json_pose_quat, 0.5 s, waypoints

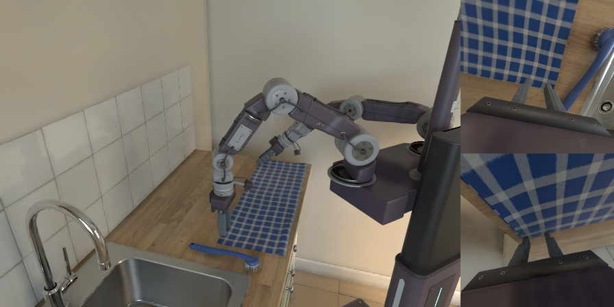R 644 162 19, 49 49 -71, -71 71 0, 37. L 229 558 34, 0 -1 -100, -70 71 0, 36. Camera -604 945 744, 81 -40 -43, -45 -89 -1
{"right": {"position": [0.644, 0.162, 0.019], "rotation": [0.349, -0.354, 0.855, 0.145], "gripper": 0.037}, "left": {"position": [0.229, 0.558, 0.034], "rotation": [0.001, 0.380, -0.925, 0.003], "gripper": 0.036}}

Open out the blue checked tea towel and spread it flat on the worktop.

{"right": {"position": [0.643, 0.161, 0.015], "rotation": [0.342, -0.354, 0.859, 0.142], "gripper": 0.025}, "left": {"position": [0.230, 0.558, 0.034], "rotation": [0.002, 0.380, -0.925, 0.003]}}
